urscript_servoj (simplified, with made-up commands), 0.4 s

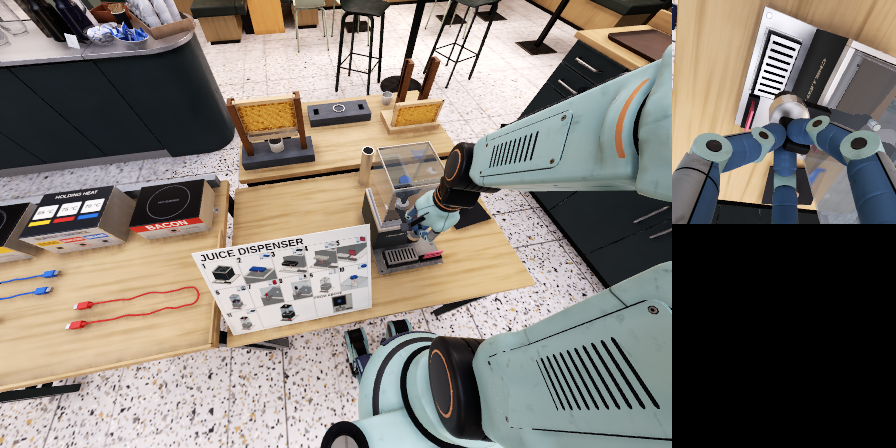R joints 15 -8 140 6 32 -9, 281 -74 228, 12 -2 -99, 98 -18 12, 4, tips 0 -7 146, 11 5 146, -10 7 146. Torso joints 247. Base. Camera 40 197 739, 50 -10 -86, -19 -98 0
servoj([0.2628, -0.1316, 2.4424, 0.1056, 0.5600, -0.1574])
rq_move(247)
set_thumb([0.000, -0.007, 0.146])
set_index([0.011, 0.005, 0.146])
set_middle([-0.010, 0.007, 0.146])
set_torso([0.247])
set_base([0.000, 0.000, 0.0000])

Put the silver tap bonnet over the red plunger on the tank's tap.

servoj([0.2498, -0.1369, 2.4558, 0.1264, 0.5285, 0.5426])
rq_move(255)
set_thumb([0.000, 0.000, 0.142])
set_index([-0.006, 0.002, 0.137])
set_middle([0.004, -0.001, 0.138])
